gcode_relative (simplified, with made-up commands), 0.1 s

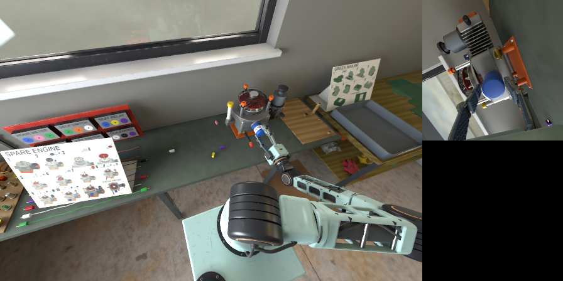R 418 -334 893, 100 -3 1, 1 16 -99, 64. Base. Camera -10 111 1538, 57 -20 -79, -33 -94 0

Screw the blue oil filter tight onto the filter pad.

G91 G1 X0.0 Y0.0 Z0.0 A9.2 B-0.2 C0.0 S24.3
